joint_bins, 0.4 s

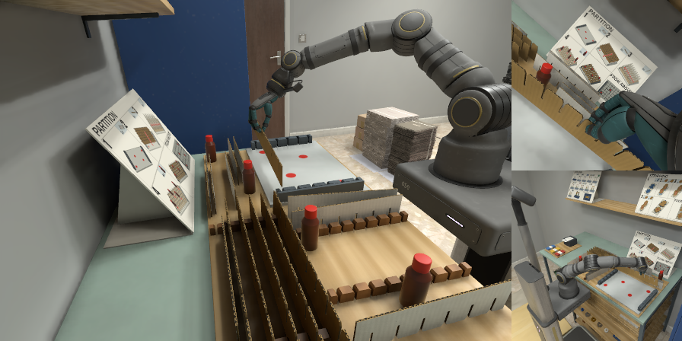R joints 82 49 54 79 -6 42 -43, 500 -314 132, 6 14 -99, 100 1 6, 0, tips 14 33 104, 19 44 104, 5 44 104. Torso joints 583. Base. Camera 662 514 402, -15 -89 -44, -98 19 -5

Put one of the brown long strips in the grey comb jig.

128 132 128 129 127 124 123 0 128 128 128 128 128 128 128 128 128 128 128 128 128
